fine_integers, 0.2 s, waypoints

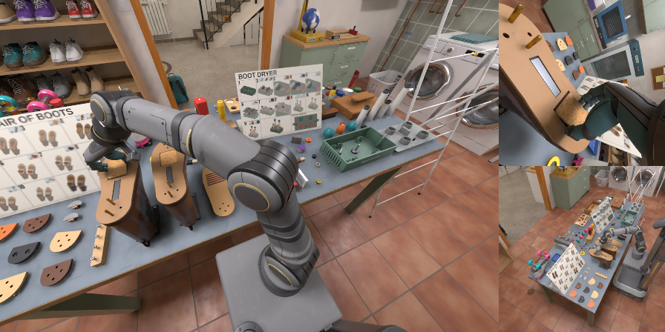R 431 364 196, 34 0 -94, 2 100 1, 42, tips 12 12 104, 18 66 105, 3 66 105. Base. Head -22 50. Camera 11 131 552, 60 -24 -77, -37 -93 0
43123,36446,19621,281,27983,92,4154,1237,1179,10438,1804,6564,10522,307,6621,10531,0,0,0,-3823,8721

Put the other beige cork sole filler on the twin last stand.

42861,36515,19472,280,27977,99,2665,1284,2345,10273,1778,5809,10437,315,6173,10457,6,-5,1,-3824,8709
